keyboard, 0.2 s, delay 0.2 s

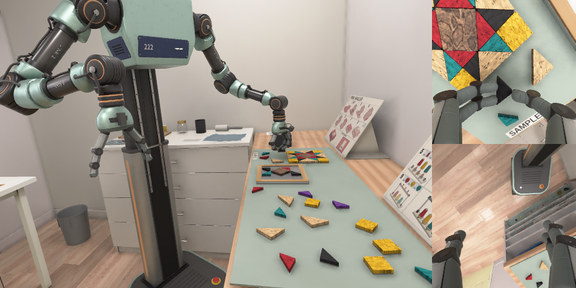R -263 178 615, 0 100 0, 66 0 75, 126, tips 0 -75 146, 12 74 147, -12 74 147. L 293 344 1181, 0 100 0, -85 1 -53, 20, tips 0 20 129, 12 -17 131, -12 -17 131. Base. Camera 390, -2 24 97, 100 8 0

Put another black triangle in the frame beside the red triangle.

L> a2 s17 q9 x15
